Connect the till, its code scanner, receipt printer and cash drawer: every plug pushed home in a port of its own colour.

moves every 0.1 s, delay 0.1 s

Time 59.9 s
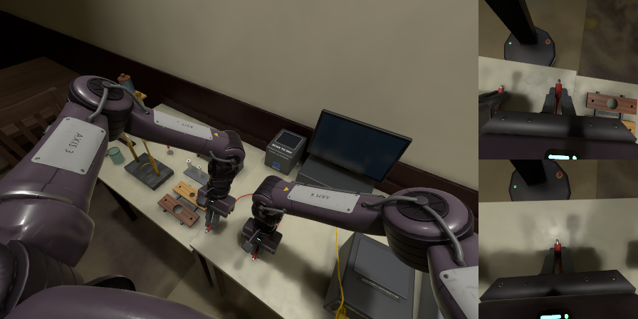C547 R517684313489598482414500552011e568573282 L480666328479591465414500552011e442556329

R501488499 L500484499500497500500
R501478498 L502476498501489500500
R500469498501502500500 L503472497501480499500
R500463500501507501500 L506473498502471498500e470491492
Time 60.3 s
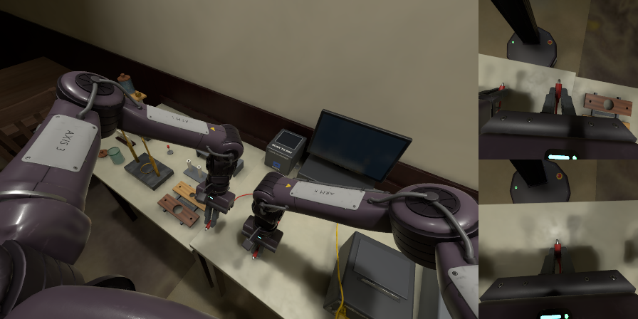C547 R517681313489598482414500552011e571570282 L480662328481592465412500548011e437553328

R502462503501513502500 L509478499501464498500
R506467510502519503500 L515482501500462498500
R511473518503524504500 L520485503500461499500
R516477526503526503500 L524486504499460500500
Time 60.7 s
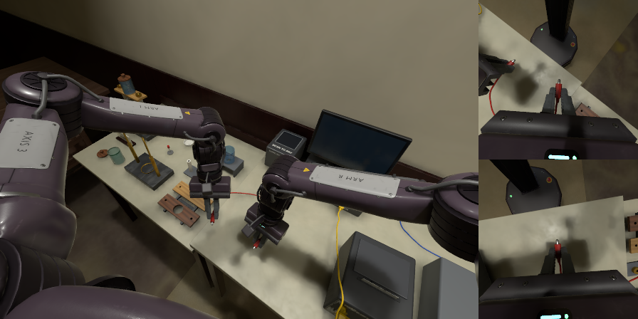C547 R518665315485598486423497564011e581563281 L483651329501593462400502503011e424551323

R518480531504527503500 L525486504498459500500
R519481533505527502500 L524486504498459500500e485503492
R520480533506527501500 L523486505498458500500
R520479534508527500500 L523486506498458500500
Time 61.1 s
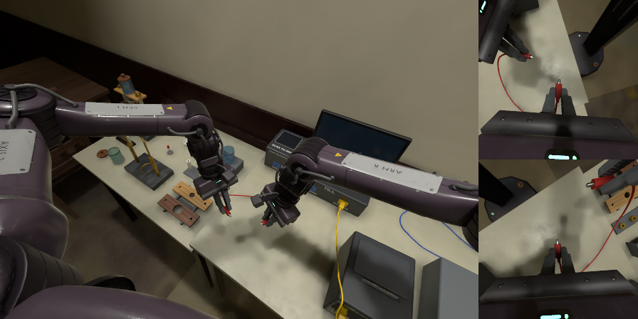C547 R525654329477597502460489591011e590562277 L495644331526592470422501438011e415554319

R521480534509527500500 L522486507499459500500
R522480534510527499500e505494498 L523486508500459500500
R524479534510528499500e501493500 L522487507500458500500e500500502
R523478534508528500500e496494503 L521486507500458500500
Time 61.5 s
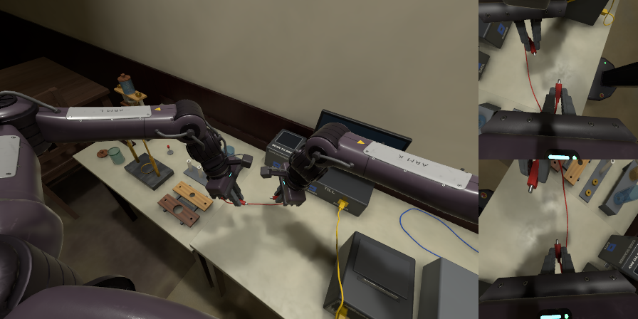C547 R535645345482596523500477597011e595560275 L505638335539591490474500403011e410556316

R523478534506529500500 L521486508500458500500
R524479534503529501500 L520487508500459500500
R525478534502530501500 L519486507500459500500e530496518
R524479532502529500500 L518486506500460500500e538494520
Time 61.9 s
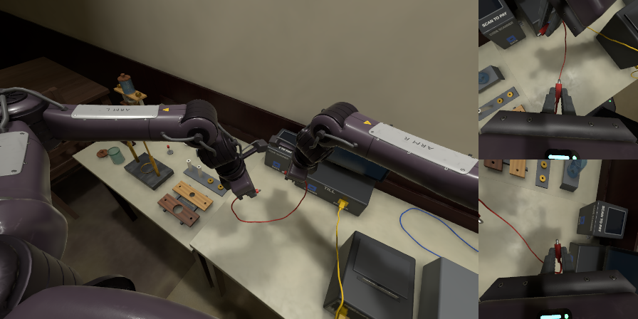C547 R544637359494593536536469588011e591557277 L513633339539591512530500405011e416555320

R522480529502527499500 L516487505500462500500e543493519
R517485521502520499500 L512490503500471500500e537494513
R511488513502513499500 L507493502500481500500e526495508
R506494504501506499500 L503497500500490500500
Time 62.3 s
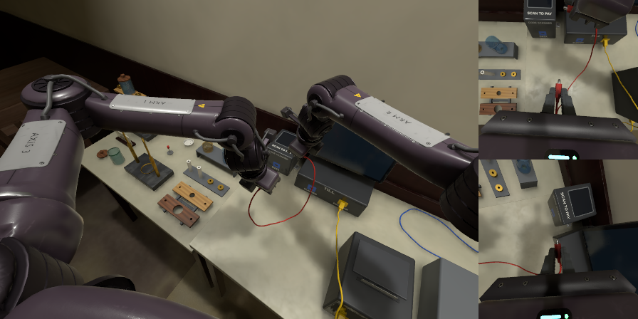C547 R553629373509592537570467564011e579554282 L520628341526591531577500436011e432553326

hold
R500499498500500500500
hold
hold
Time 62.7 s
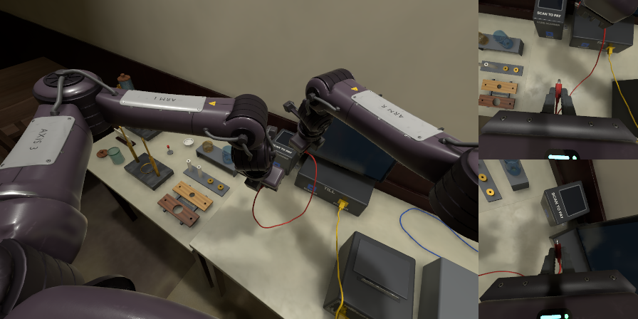C547 R556626376513592537574466558011e576554283 L521626342521591535585500447011e435552327

hold
hold
R501499497
hold
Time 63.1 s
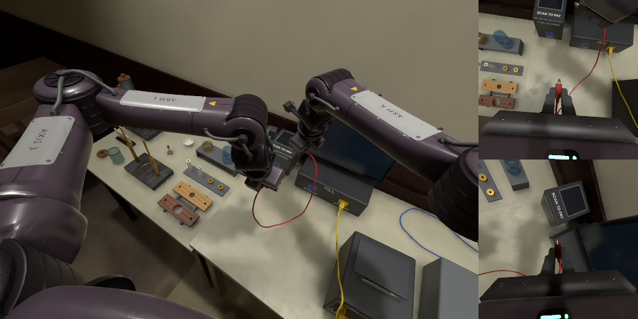C547 R556627376513592537574466558011e576554283 L521627342522591535585500447011e435552327

R501500497
hold
hold
hold
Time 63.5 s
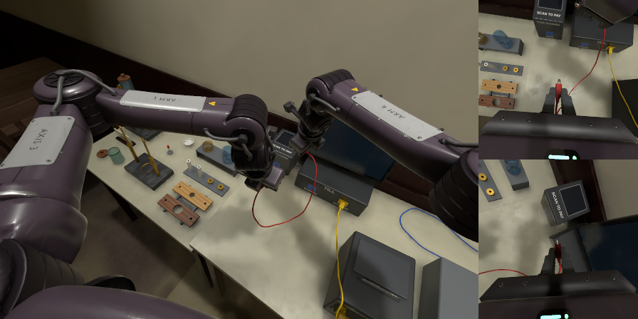C547 R556627376513592537574466558011e576554283 L521627342522591534585500447011e435552327

B499498500
B495493500
B489485501
B482477501
B477469501
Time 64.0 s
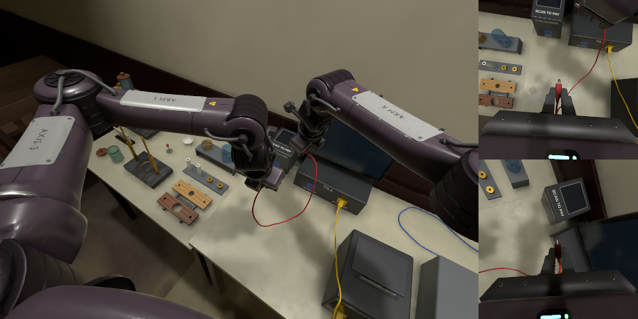C547 R556627375513592537574466558011e578554280 L522627342522591534585500447011e436552325

B473463501
R501498496 B469458502
B466454502
B463450502
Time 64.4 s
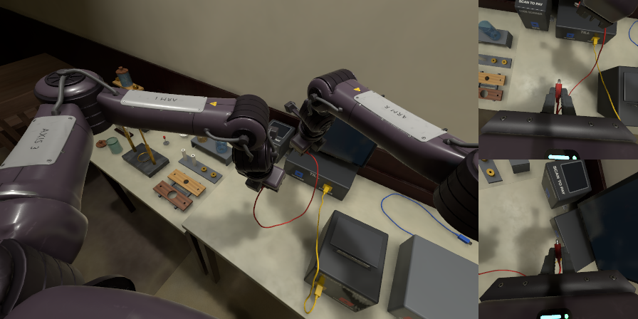C547 R556627375513592537574466558011e577554282 L522626342522591535585500447011e435552327

B461448502
B461447502
B461447502
B462448502
